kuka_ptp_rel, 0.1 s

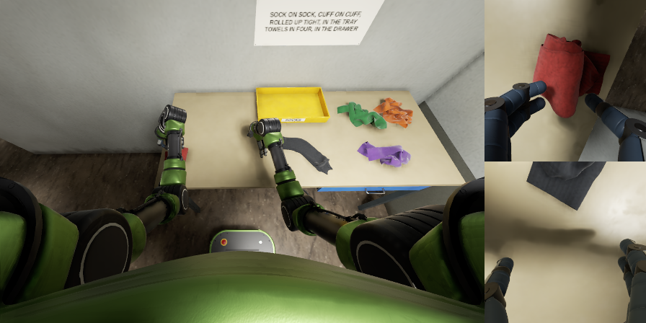R joints -14 14 86 13 -62 161, 604 -72 877, 0 0 -100, -86 -51 0, 126, tips 0 -75 145, 12 74 147, -12 74 147. L joints 6 20 81 -43 -100 -95, 574 354 898, 0 4 -100, -16 99 4, 48, tips 0 33 146, 12 -31 146, -12 -32 147. Torso joints 688. Base. Head 0 63. Camera 98 1 1674, 45 0 -89, 0 -100 0

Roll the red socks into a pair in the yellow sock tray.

L: PTP_REL {A1 -0.74, A2 0.00, A3 -0.11, A4 -0.67, A5 -0.29, A6 0.66}
L: GRIP(47.7)
